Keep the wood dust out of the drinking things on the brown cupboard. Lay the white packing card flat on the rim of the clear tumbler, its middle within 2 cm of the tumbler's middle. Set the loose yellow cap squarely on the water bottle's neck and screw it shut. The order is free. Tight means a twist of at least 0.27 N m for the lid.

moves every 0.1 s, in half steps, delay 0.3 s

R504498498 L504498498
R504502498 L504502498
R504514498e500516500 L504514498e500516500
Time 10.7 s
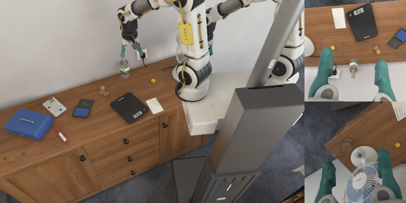C549 R557676478500600500400500490072e604577436 L469662462500600500400500490072e522573416

R501530498e500532500 L501528498e500534500
R501544498e500546500 L501542498e500544500
R503554499e497548505 L503552499e496546502
R504554498e498548503 L504554498e496546502
R504548498e499546502 L504548498e499546502
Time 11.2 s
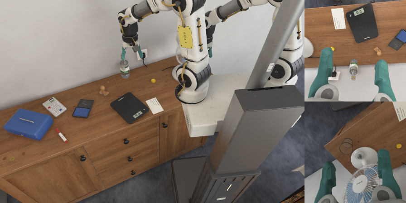C549 R557681478500600500400500490072e604580436 L469666462500600500400500490072e522576416

R502540497e501544498 L504540498e503544499
R502540497e501544498 L504538498e501544498
R503542499e500544500 L502542497e500544500
R503542499e500544500 L501542498e500544500
R501538498e501542498 L503538499e501544498
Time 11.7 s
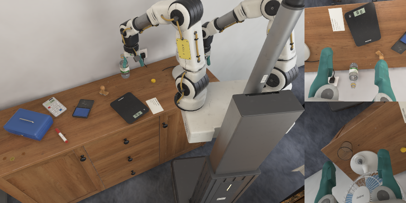C549 R557695478500600500400500490072e603594437 L469680462500600500400500490072e522590417

R502530497e504540493 L501528498e505542496
R504516498e504526493 L502514497e505528496
R504504498
hold
hold
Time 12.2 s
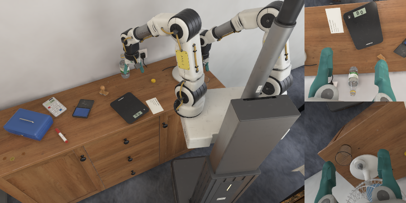C549 R557704478500600500400500490072e604605436 L469689462500600500400500490072e522600416

hold
hold
R494524494503502507500 L508512505500498500496
R486550489505504515500 L514526511500496500488
R477576480506504520500 L520540520500494500500
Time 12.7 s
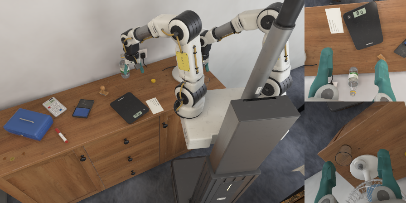C549 R557704478500600500400500490072e604605436 L469689462500600500400500490072e522600416

R470590476508506524500 L523550527500492500485
R462596473509508527500 L527558532502490501500
R458592473508508529500 L529562533502490501491
R457576475508506531500 L530560531500490500500
R459558479509508534500 L528558530500490500492
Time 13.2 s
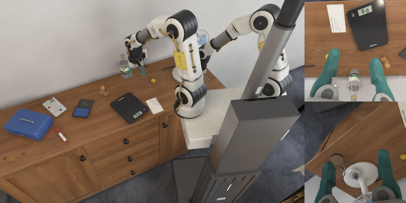C549 R550723474484599505401484495072e597610442 L474700468500600500401500484051e518602422

R465538485510508537500 L528560530502490501500
R472522489510508537500 L527560532502490501492
R475512491508508539500 L528560530500490500500
R475508491508508539500 L527560529500490500492
R474506493507506538500 L523562527502490501500
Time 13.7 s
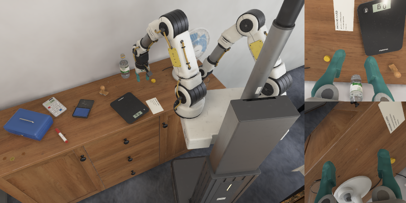C549 R540737470458589514410457499072e593619454 L480717476500600500403500475026e513607433

R473506490507506538500 L521562523502490501500
R474506488506506539500 L516558515502490501500
R475506487506506539500 L512554510502492501500
R480508487506506539500e497566538 L507552507502492501500
R479510484506506539491 L505554503500492500500
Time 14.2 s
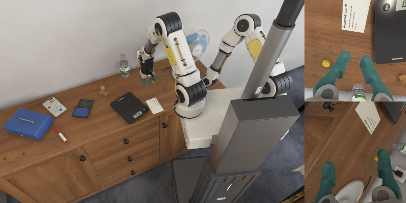C549 R533739468433570523428431501072e595630466 L486733483500600500406500467018e509616446

R477518476503502540500 L503554499500492500500
R475526465501498539480 L501552498500494500500
R476534456500496538500 L501548498502494501500
R479542451500494538470 L502542497502494501500
R480552449500492538500 L502536497
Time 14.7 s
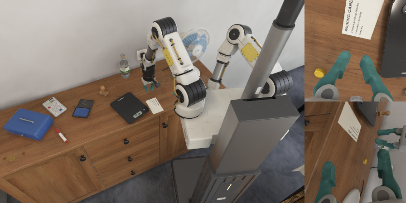C549 R526743463414544527455411500071e593650475 L486748484500600499408500460018e506626454

R482558450500492538490 L503530499
R487554454498492537500 L503526499
R492548457498492532495 L503520499
R496536462500492526500 L501512498
R500524471500494519500
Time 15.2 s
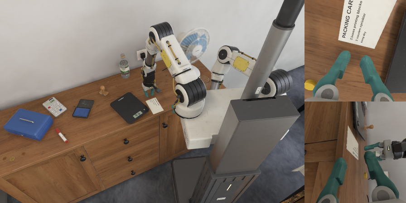C549 R521755452404517522483402499031e589674475 L486757484500600500409500458018e504632457

R501512484
hold
R501500498500500500500
hold
hold
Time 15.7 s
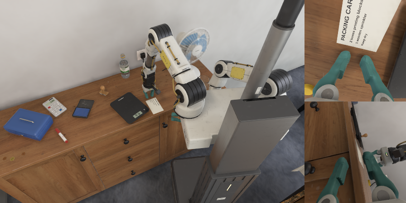C549 R520762445402500517500400500026e587692468 L486759484499600500409500458018e503635458

hold
hold
R504496498 L504496498
hold
L504496498
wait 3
L502500497
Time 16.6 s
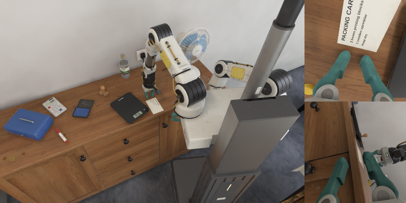C549 R520762445402500517500400500026e588692468 L487759484499600500409500458018e503634458

L503504495
L503506495
L503506495501500498500
L502506494
L502506494
L505506489
L510504480
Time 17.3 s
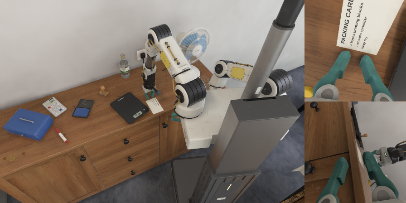C549 R520762445402500517500400500026e588692468 L487760483500600500409500458018e502636458

L515502474
L515502469
L515502469
L515502469498500499497
L516502472
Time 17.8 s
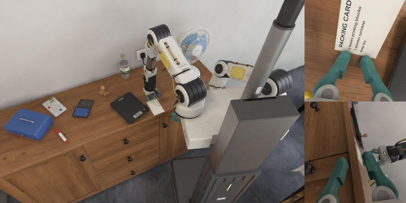C549 R520762445402500517500400500026e588692468 L489761479500600501409500458017e502635458

L514502471
L515502469
L515500469
L512500477
L506502487
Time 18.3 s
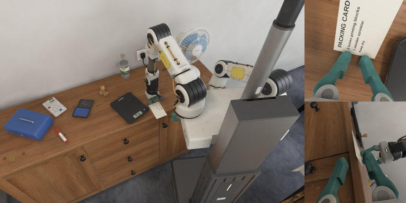C549 R520762445402500517500400500026e588692468 L492761472500600500409500458014e502633457

L503502495
hold
hold
R484498502 L500474500
R470498502 L499446502
R466498502 L491422513503498502500
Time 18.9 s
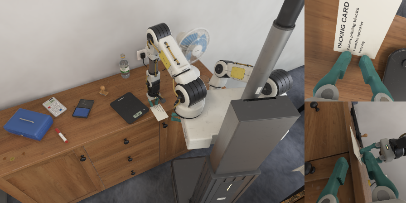C549 R520762445402500517500400500026e588692468 L494761469501600500409500458014e501633456

R469498499499500502500 L484412525507496504500
R472498503 L473404538508496505500
R476498504 L467402548510496506500
R487498501 L462402552510494506500
R496498500501500498474 L461402553511494509500
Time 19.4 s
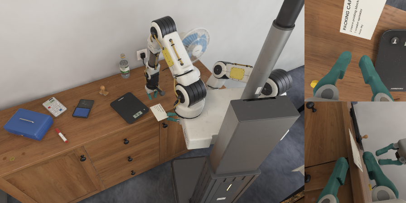C549 R512762446402499518501400500026e585693466 L490743473498600504410500456014e508618447

L459406557511494509500
L456412562512496508504
L450420570512496508500
L444428576513494509515
L441442581513494509500
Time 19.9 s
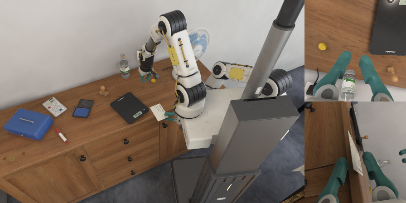C549 R510762447402500517500400500018e584692466 L481722486492599512412498453014e513610439

R503496499 L439454584515494507522
R506478502 L437466588513494506500
R513458506 L433476590512496508509
R531442518 L432482592513496509500
R552434531 L433488590513496509507
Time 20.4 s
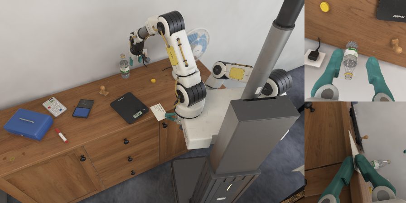C549 R510760447402500518500400500000e585691467 L464706509485596523415499448039e511614443

R567428540e535422539 L440502583513494509500
R572426546 L449516572515494507500
R577432550 L464530548513496506500
R584438551 L479536525510498506500
R591450554 L492526509
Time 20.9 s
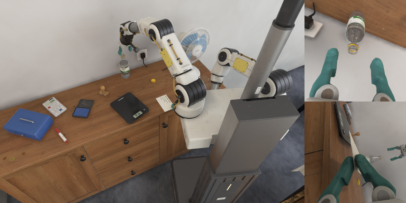C549 R521746454402501517499400500000e590678474 L449705529479593530417499444056e504626453

R595464556
R596478557
R598488558
R600496559
R600498559e544486505
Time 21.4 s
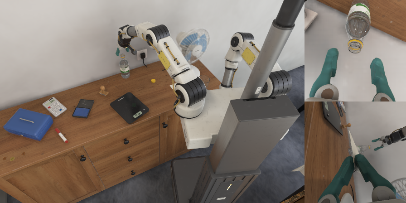C549 R545733469402500518500400500000e607658481 L445711535476591535418500443056e500635457

R601500560e543492504
R600500559e541498503
R596502557
R586504555
R559512545
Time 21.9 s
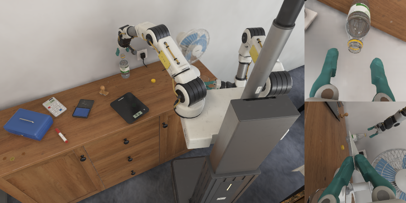C549 R568733483402500517500400500000e616654482 L445711535476591535418500443056e500635457

R531518529
R512514515
R504504505
hold
hold
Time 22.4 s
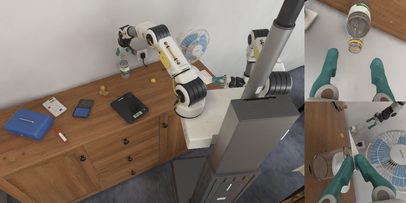C549 R583736494402500517500400500000e624657482 L445711535476591535418499443056e500635457

hold
R496510500 L501514503501500498500
R490520501 L500530507
R489522502 L497536508
R494516501 L497532508
L500530504
